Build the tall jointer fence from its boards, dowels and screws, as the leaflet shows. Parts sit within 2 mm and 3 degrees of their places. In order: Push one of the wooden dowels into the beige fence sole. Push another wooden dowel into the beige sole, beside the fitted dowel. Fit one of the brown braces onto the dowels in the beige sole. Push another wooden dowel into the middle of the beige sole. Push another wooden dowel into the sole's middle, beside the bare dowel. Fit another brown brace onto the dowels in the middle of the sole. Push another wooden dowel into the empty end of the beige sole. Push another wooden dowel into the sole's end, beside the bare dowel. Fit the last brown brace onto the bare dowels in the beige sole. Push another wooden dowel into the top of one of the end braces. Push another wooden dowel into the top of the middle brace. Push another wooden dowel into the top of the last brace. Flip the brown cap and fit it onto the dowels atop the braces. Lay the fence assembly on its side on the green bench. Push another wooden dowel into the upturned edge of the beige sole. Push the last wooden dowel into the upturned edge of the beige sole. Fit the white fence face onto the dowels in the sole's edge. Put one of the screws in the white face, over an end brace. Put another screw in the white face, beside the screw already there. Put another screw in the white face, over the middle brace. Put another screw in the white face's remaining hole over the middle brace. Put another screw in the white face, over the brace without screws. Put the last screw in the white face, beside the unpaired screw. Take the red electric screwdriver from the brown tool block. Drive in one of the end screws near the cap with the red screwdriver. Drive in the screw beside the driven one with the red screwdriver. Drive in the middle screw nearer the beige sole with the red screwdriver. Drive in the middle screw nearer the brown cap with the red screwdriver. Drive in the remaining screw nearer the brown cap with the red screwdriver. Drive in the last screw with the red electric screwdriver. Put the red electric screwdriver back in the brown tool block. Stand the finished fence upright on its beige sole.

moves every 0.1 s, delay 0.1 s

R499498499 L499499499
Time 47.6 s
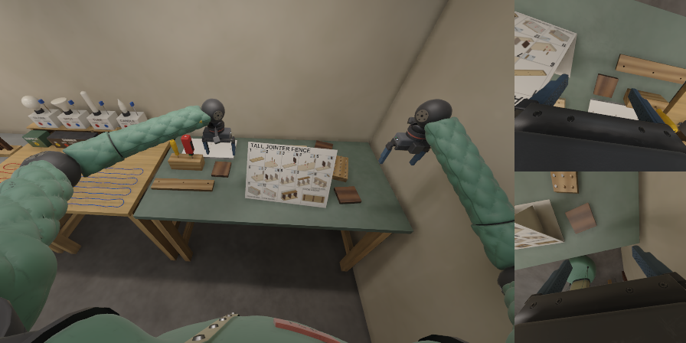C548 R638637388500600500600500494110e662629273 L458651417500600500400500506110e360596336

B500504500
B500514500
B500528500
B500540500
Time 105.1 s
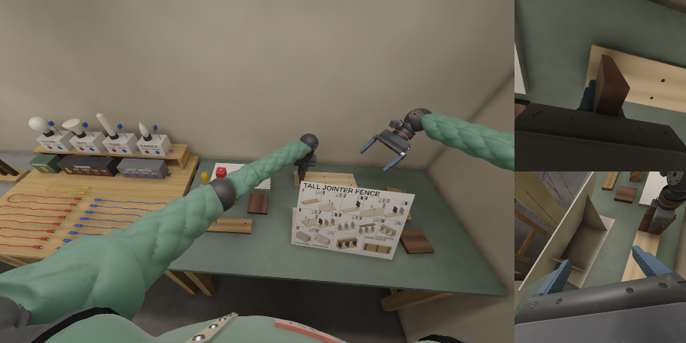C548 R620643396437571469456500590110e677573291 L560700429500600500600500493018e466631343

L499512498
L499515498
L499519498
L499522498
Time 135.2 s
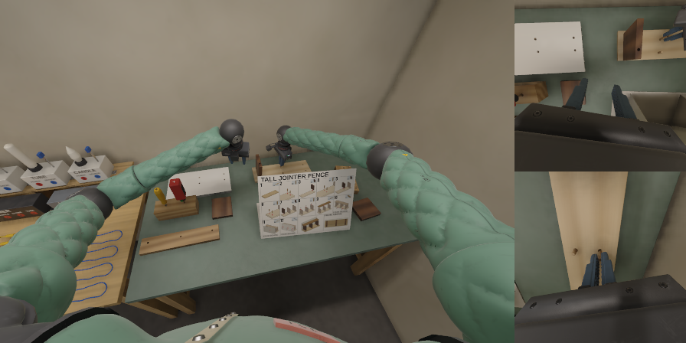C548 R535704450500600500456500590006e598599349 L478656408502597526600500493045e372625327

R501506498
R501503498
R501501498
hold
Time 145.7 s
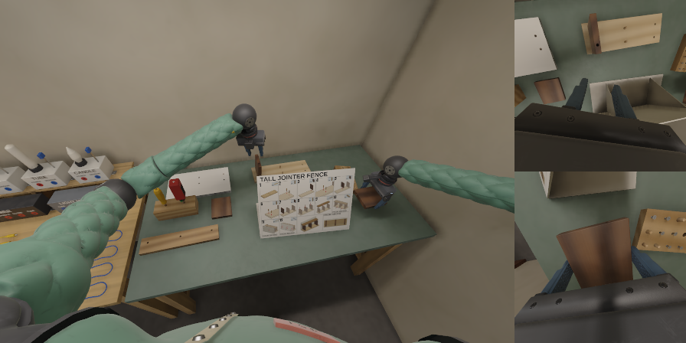C548 R632688384492600503479495598100e684578277 L501647413521597512596482479045e388625338

R484431510505517514500 L564470510490511486500e563496524
R481431512505518515500 L565469511490512486500e566492524
R476434514505519517500 L564470511490512486500e567489522
R470436519506520519500 L565468511490512486500e571485520
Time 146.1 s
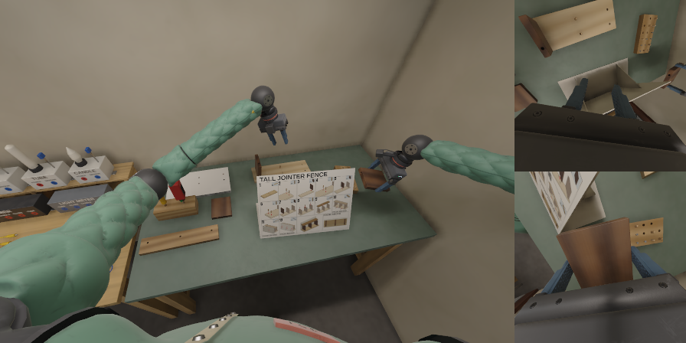C548 R625660388474596514505487599100e688569268 L529635419540591492586460468045e412624348

R461450526504518518500 L562469511491511486500
R452462532502516518500 L562469510491511486500
R444479536500514517500 L556475508491510487500
R444490537500514517500e482517542 L549482505493509489500
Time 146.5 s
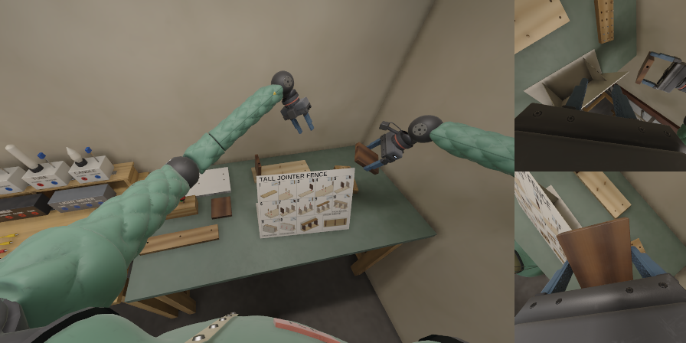C548 R610639399456585528535487593100e687568270 L556622424554579471569439462045e438617356

R447496534501512515500 L535495499496505493500
R456496528501509512500 L521504494
R466496519500506509500 L508505493
R476496513500504507500
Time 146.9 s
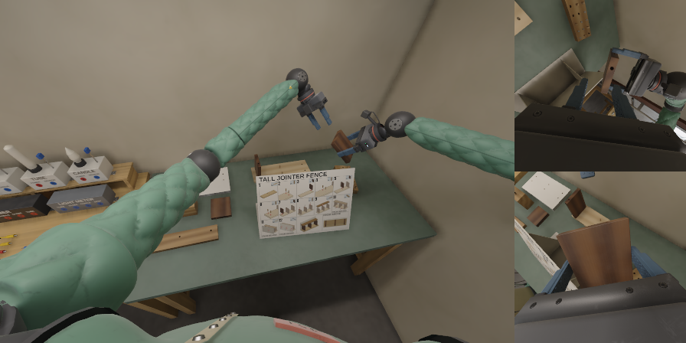C548 R589637412444575536551497586100e681574282 L572620424559571461559429461045e453612356

R488497506
R495499501500501501500 L499499499
hold
hold
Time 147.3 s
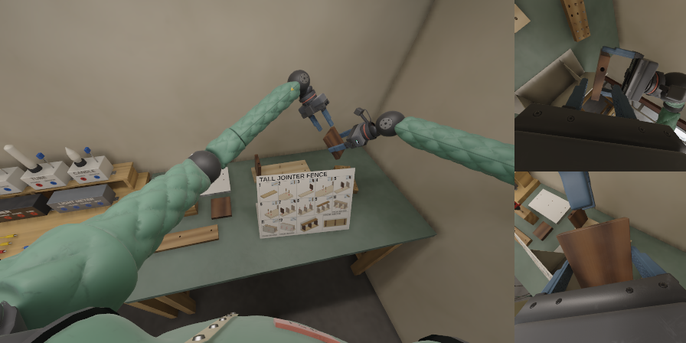C548 R583636416441571538555500584100e679576287 L573620423559571461559429461045e454613356

hold
hold
L497497498
L496497498
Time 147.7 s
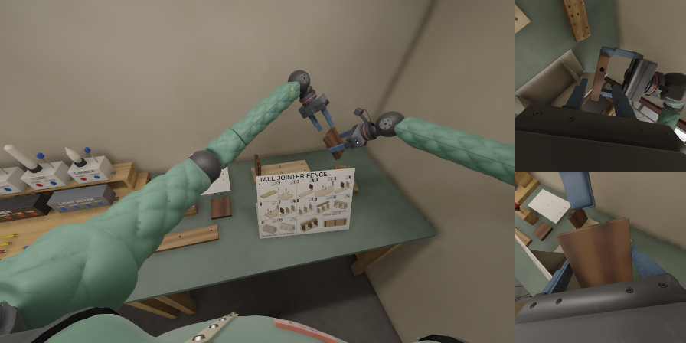C548 R583636416441571538555501583100e679576287 L573621423559571461559430461045e454613356

hold
R499498498
hold
hold
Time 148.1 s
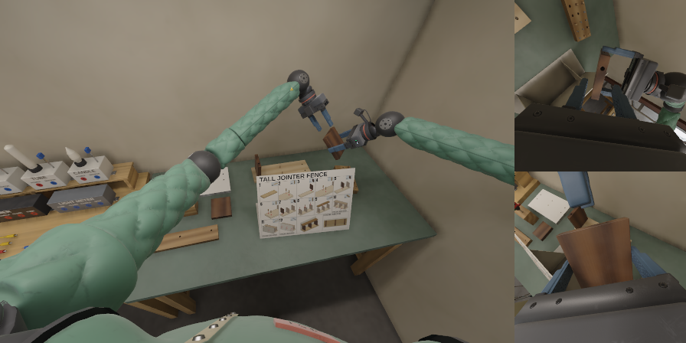C548 R583636416441571538555501583100e679576287 L572620423559571461559430461045e453613356

L503505495
L508512492499500500500
L515520487e522507493
L519523485499500499500
